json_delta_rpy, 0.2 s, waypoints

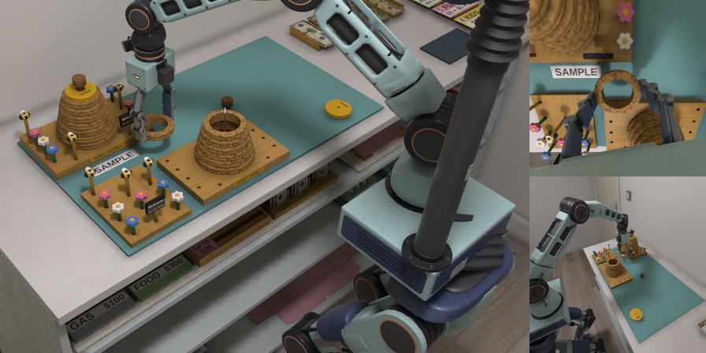R 591 245 87, 1 0 -100, 26 -97 0, 84. Base. Camera -430 917 1021, 52 -53 -67, -68 -73 5

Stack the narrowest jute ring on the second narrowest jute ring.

{"arm": {"position": {"x": -7.3, "y": -5.6, "z": 49.0}, "rotation": {"roll": 0.1, "pitch": -0.1, "yaw": 0.0}, "grip": 0.54}, "base": {"forward": -0.1, "left": 0.1, "turn_left": 0.0}}
